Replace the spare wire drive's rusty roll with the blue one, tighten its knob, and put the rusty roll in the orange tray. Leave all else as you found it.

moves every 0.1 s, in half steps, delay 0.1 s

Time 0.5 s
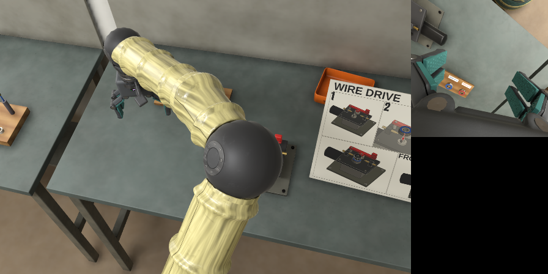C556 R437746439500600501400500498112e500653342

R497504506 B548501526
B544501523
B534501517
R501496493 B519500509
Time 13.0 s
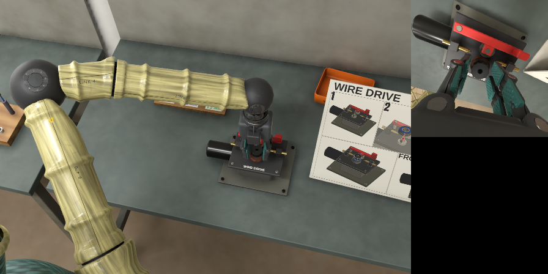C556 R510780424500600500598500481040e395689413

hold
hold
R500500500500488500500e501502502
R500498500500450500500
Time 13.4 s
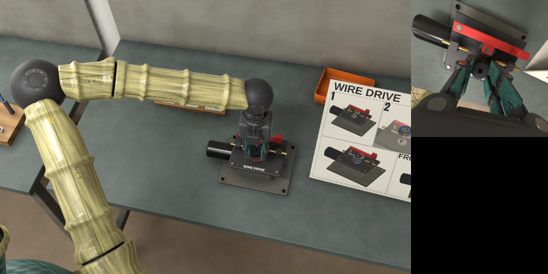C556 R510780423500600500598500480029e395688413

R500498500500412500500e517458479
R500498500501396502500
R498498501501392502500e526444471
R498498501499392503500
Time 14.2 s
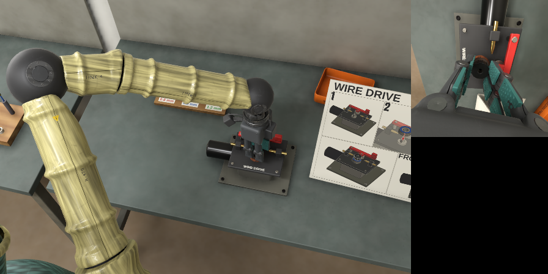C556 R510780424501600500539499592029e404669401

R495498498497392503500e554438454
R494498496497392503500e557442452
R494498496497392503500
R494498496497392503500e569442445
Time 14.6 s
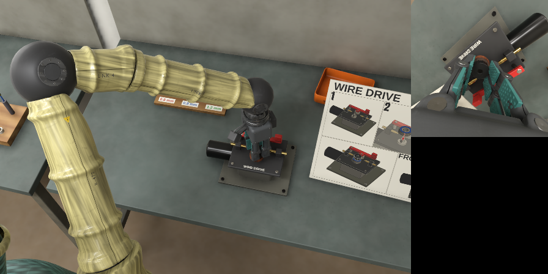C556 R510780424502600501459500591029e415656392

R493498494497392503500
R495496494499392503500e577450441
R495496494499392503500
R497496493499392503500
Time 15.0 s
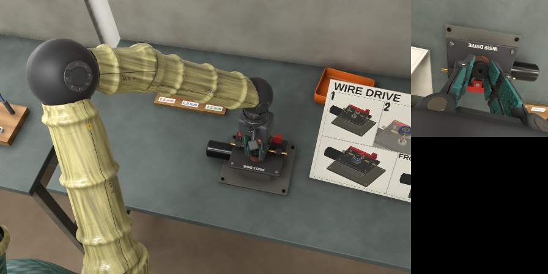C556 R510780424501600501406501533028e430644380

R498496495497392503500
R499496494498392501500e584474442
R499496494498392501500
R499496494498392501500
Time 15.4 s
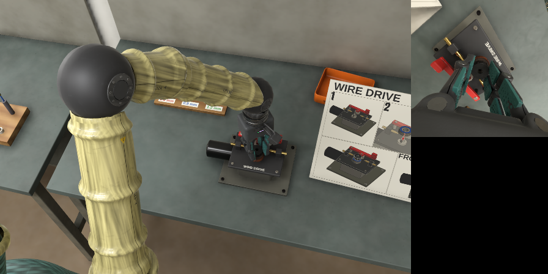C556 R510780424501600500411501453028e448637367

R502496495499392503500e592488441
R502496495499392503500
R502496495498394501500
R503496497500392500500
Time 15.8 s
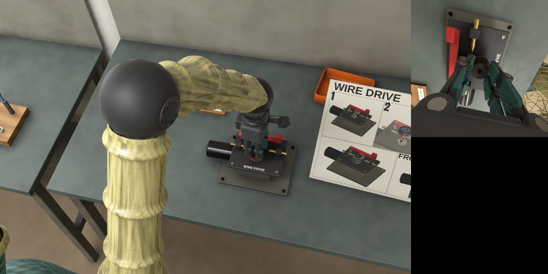C556 R509780424500600500473500404028e467634355

R503496497500402500500e586510448
R504496498500442500500
hold
R504496498500496500500
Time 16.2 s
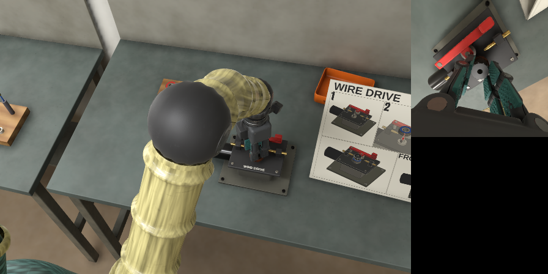C556 R509780424500600500537500407028e483636346

hold
R504496498
R499500498500500500500
hold
hold
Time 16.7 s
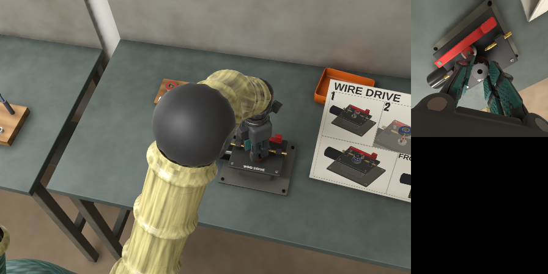C556 R509780424500600500539500408028e484636345

hold
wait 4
R500498500500500500512
hold
hold
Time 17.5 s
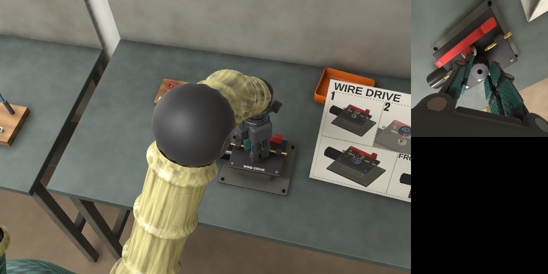C556 R509780424500600500539500408039e484636345

R497500499
R497500499500502500500
R500498500502534499500
R503498501502576499500
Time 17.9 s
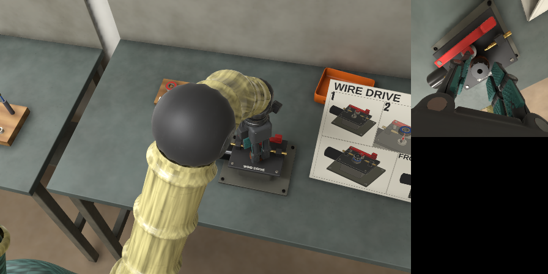C556 R509780424500600500535500406041e484636345

R500496500500600500500e413490550
R498498501500606500500
R500500500500606500500
R501500497500606500500e411508556
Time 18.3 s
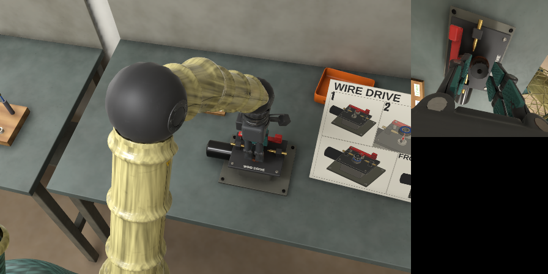C556 R509780424500600500462500408041e468634355

R500498500500606500500
R498498501500606500500
R497500499500606500500e413524559
R499502498500604500500
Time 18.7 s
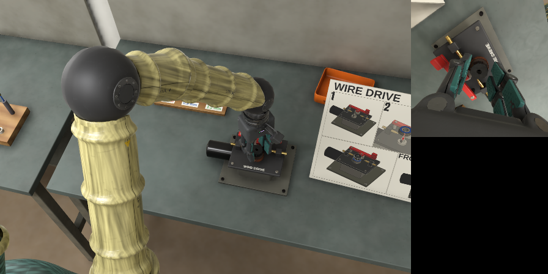C556 R510780424500600501406500465041e449636366

R500500500499604498500
R500498500499606498500e416544562
R499500498500606500500
R499500498500606500500e426552560
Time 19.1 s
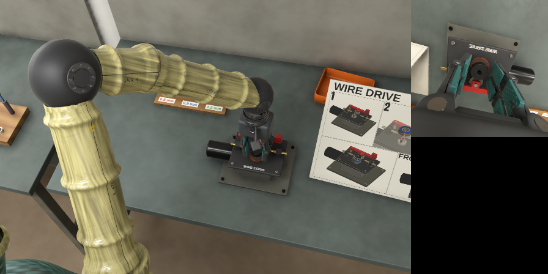C556 R510780424500600500410500544041e430644379

R500500500500606500500
R498500501500606500500e435560556
R499500498500606500500
R499502498500604500500e445562549
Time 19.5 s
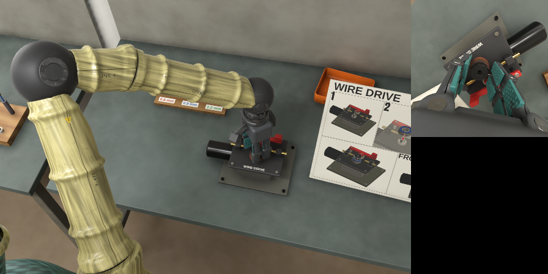C556 R510780424500600500471500596041e415656392

R500502500500606500500
R500500500499606498500
R499500498499606498500e460560538
R499500498500606500500e464562538
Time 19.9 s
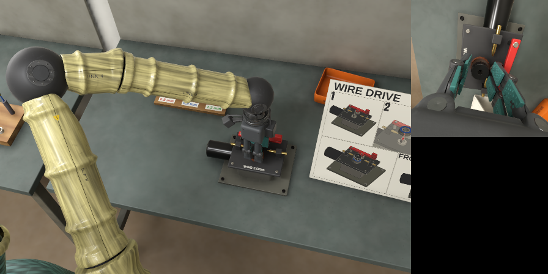C556 R510779424500600500549500587041e404669402

R500500500500606500500
R500500500500606500500e475556531
R499500498500600500500
R499500498499594498500
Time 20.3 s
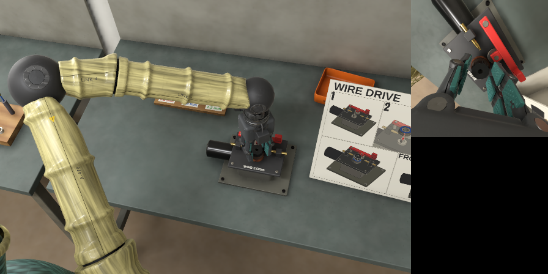C556 R510779424500600500597500525041e397682409

R500500500501576497500e498502501
R500500500502540499500
hold
hold
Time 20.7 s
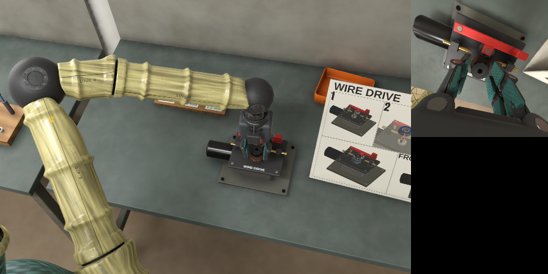C556 R510779424500600501598500481041e396685411

hold
R499500498500500500460
hold
hold
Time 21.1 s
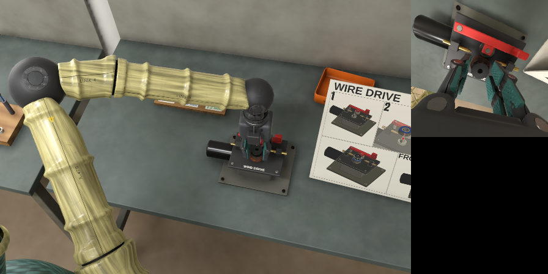C556 R510779423500600501598500481033e396685411

hold
R498500501498482501500
R498500501498442501500
R498500501500408500500e523450472
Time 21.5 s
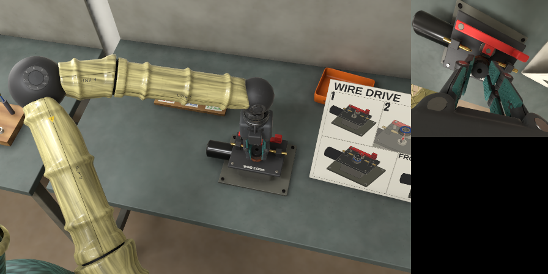C556 R510779424500600500600500492029e396684410

R498500501501394502500
R496500500499390503500e533440465
R496500500499390503500
R496500500499392503500e541440460
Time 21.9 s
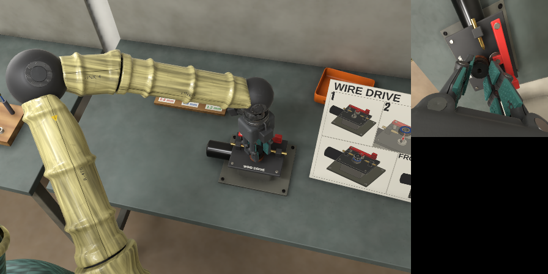C556 R510780424501600500576499565029e402672404

R495498498500392504500
R495498498497392503500e552438455
R495498498497392503500e554442454
R494498496499390503500
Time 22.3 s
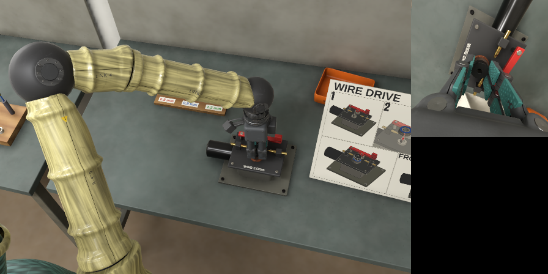C556 R510780424501600500505500600029e411659395

R494498496499390503500e568442445
R494498496497392503500
R494498496497392503500
R496498495497392503500
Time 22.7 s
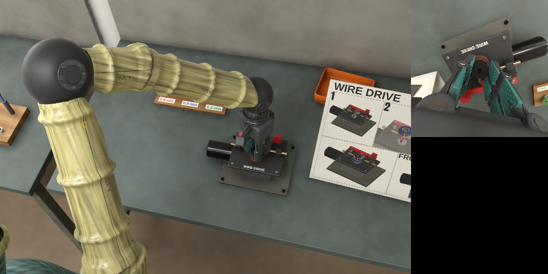C556 R510780424501600500431500572028e425647383

R498498495499392503500e580460440
R498498495499392503500
R498498495498392501500
R499498494499392503500
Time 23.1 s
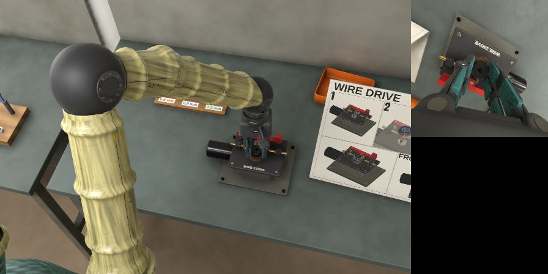C556 R510780424501600500400501499028e443638371

R500498496499392503500e591482439
R500498496499390503500
R500498496499390503500
R503498497499392503500e594498445
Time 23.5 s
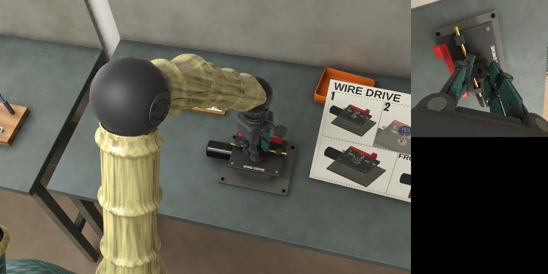C556 R509780424501600500433500426028e461634358

R503496497499392503500
R504496498500394500500
R504496498500396500500e567510463
R504496500500408500500e530506484
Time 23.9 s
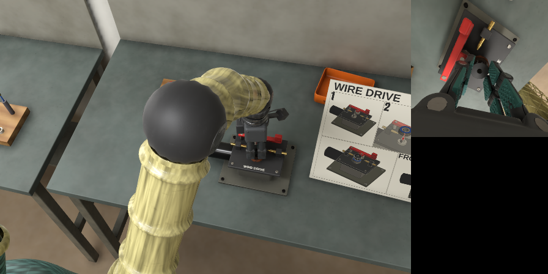C556 R509780424500600500506500400028e481635346

R503498501500448500500
hold
hold
R500500500500500500500
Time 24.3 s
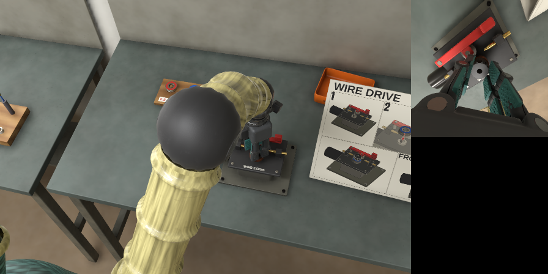C556 R509780424499600500538500407028e486636344

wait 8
R500500500500500500512
hold
hold
hold
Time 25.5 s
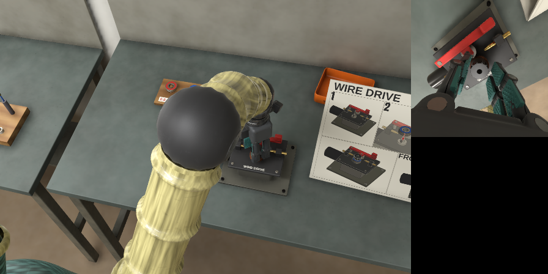C556 R509780424499600500538500407041e486636344

R498498501500516500500
R500498500501558497500
R500496500501592497500
R498496501500604500500e411492551
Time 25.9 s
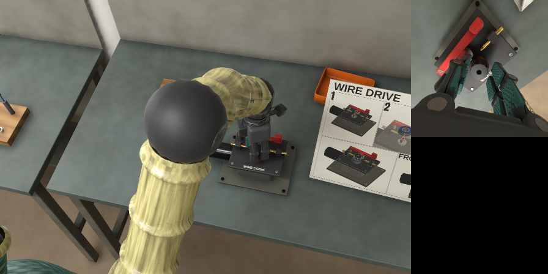C556 R510780424500600500509500400041e481635347

R500498500500606500500
R500502500500606500500
R500500500500606500500e413508555
R499498498500606500500
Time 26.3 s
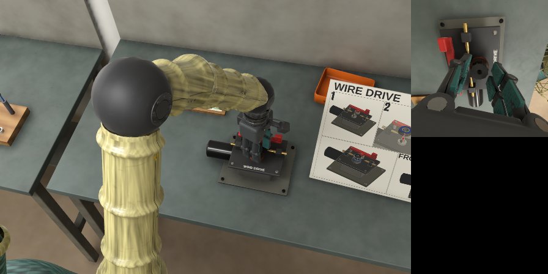C556 R510780424500600500434500425041e462634358

R497498499500604500500
R500500500500604500500e411526560
R500500500499606498500
R498500501499606498500
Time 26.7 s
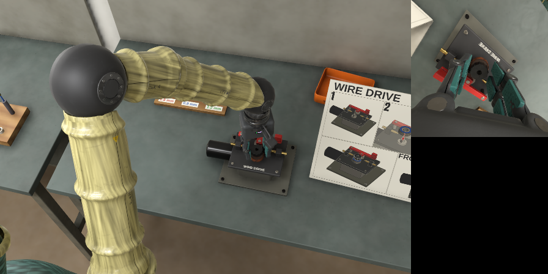C556 R510779424500600500400500497041e443638370

R497500499500606500500
R501500497500606500500e424546561
R500502500500604500500
R498502501499604498500e431558557
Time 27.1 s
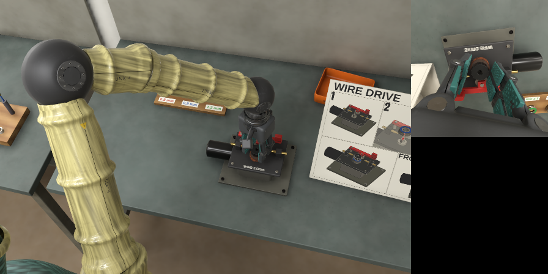C556 R510779424500600500429500570041e425647383

R499500498499606498500
R499500498500606500500e442562550
R499500498500606500500
R500500500500606500500e453562546
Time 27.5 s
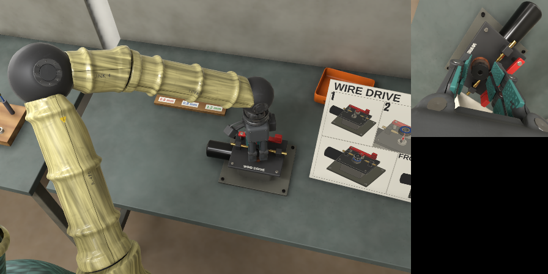C556 R510779424500600500502500600041e411660395

R500500500499606498500
R500502500499606498500e463560539
R499502498502606499500
R501500497502606499500e471556533
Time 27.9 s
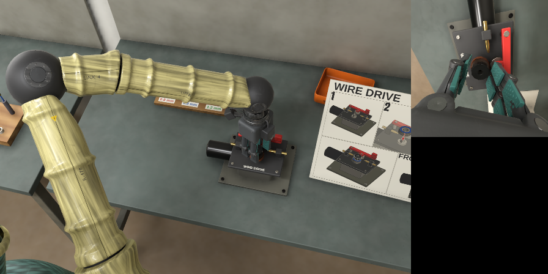C556 R510779424500600500574500567041e401674404

R501498497500604500500
R498500501499596498500e477552528
R500502500499586498500e486534517
R500500500500554500500
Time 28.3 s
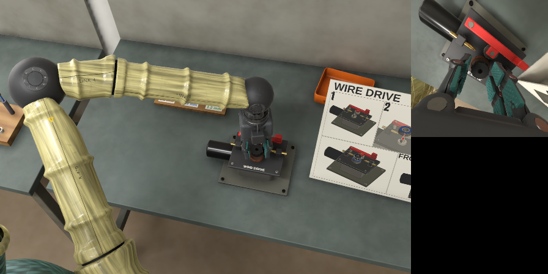C556 R510779424500600500600500497041e396685411

R499498498500520500500
R499500498
hold
R500500500500500500460
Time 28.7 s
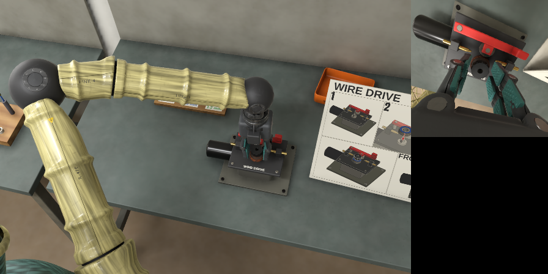C556 R510779424500600500598500481041e395687412

hold
hold
hold
R499498498500494500500
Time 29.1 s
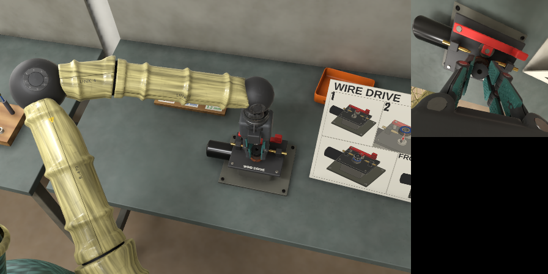C556 R510779424500600500598500481027e395687412

R499498498500458500500
R498498496500418500500
R498498496499398503500e526444471
R498498496499392503500
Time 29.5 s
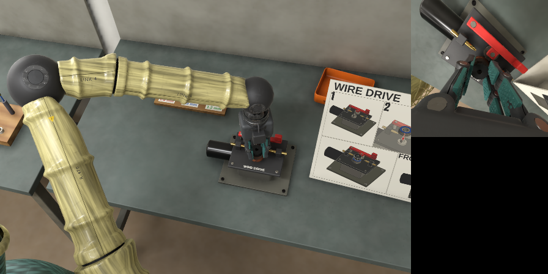C556 R510779424501600500598499522027e397681409

R497498497499392503500e533442465
R497498497499392503500
R497498497499392503500e541438460
R497498497499392503500
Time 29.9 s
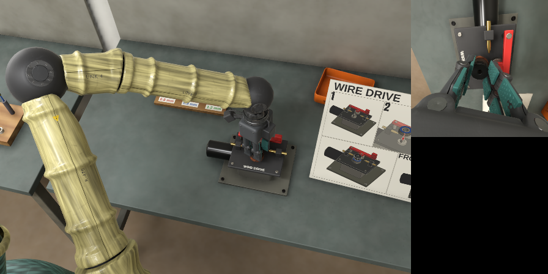C556 R510779424501600500551499586027e404669401

R498498496499392503500e552438455
R498498496499392503500
R498498496498392501500
R498498496498392501500e566444446
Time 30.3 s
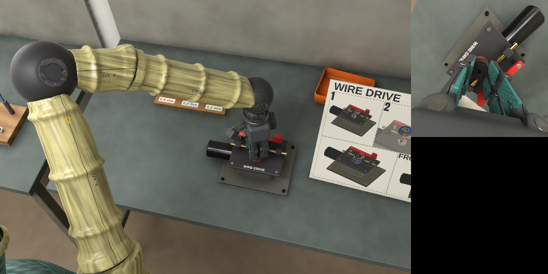C556 R510779424501600501473500596027e415656392

R498498496499392503500
R499498498499392503500e575452442
R499496498498392501500
R499496498498392501500
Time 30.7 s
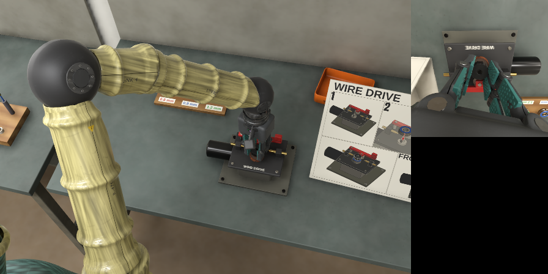C556 R510779424500600500411500546027e430644380

R499496498499392503500
R499496498499392503500e587468441
R499496498501392502500
R499496498501392502500
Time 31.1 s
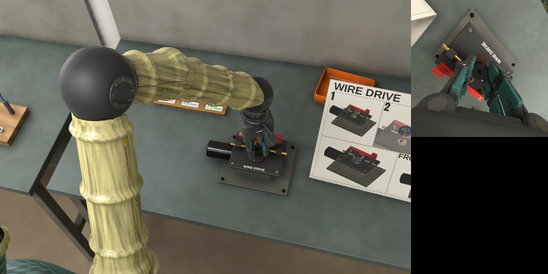C556 R510780424501600500406501466027e447637367

R499496498499394503500e592488441
R499496498499394503500
R499496498499394503500e593500443
R499496498499394503500
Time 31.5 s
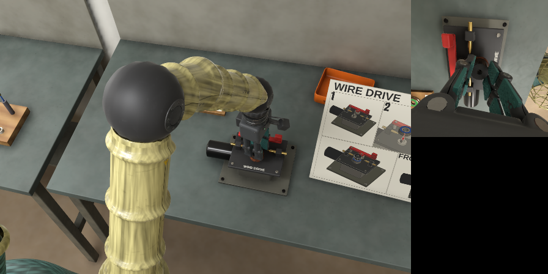C556 R510780424501600500460500408026e466634355

R499496498499396503500e594510446
R500496500499402503500e567510463
R500496500499434503500e529506482
R500496500500474500500
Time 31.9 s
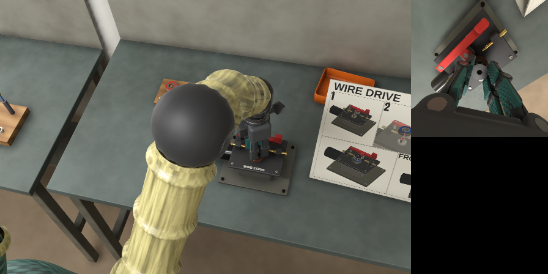C556 R510780424500600500534500406026e484636345

R500496500500496500500
hold
R499496498500502500514
hold
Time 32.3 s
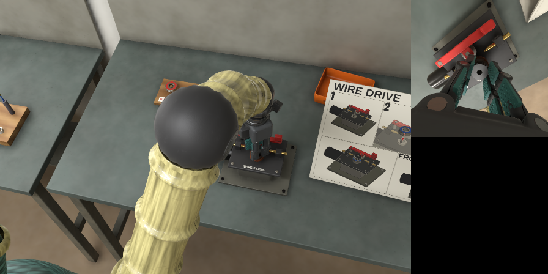C556 R510780424500600500539500408026e485636344

hold
hold
R498500501500502500500
R500500500500536500500
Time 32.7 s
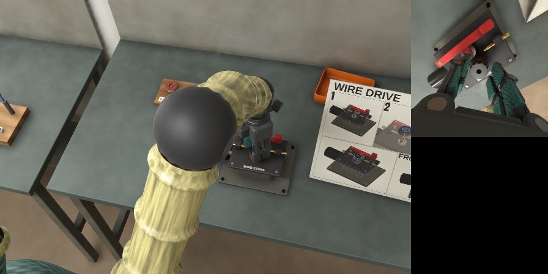C556 R510779424500600500538500408041e485636344

R500500500500580500500
R498500501500602500500e409488552
R496500500500606500500
R497498499499606498500
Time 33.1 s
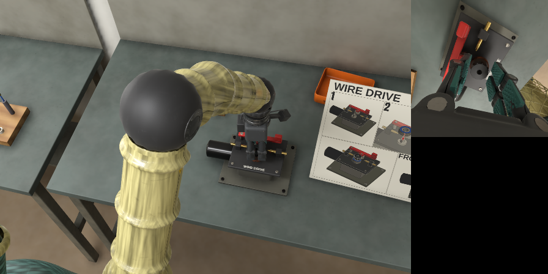C556 R510779424500600500479500402041e473634351

R502498499499606498500
R500500500500606500500e411512556
R497500499500606500500
R498500501500606500500
